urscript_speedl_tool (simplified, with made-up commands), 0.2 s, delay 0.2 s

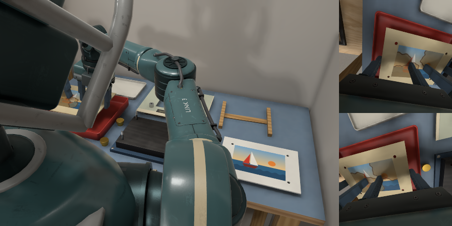R -226 479 755, -13 99 6, 94 14 -30, 74. L -353 479 794, 15 99 -5, 94 -15 -29, 73. Base. Camera 546, 1 57 82, 100 -2 0

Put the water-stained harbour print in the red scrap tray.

right: speedl(in_tool([0.000, 0.020, 0.034, -0.02, -0.01, -0.07]), a=5)
right: rq_move(87)
left: speedl(in_tool([-0.003, 0.004, 0.040, 0.02, 0.00, -0.03]), a=5)
left: rq_move(89)
set_base([0.000, 0.000, 0.00])
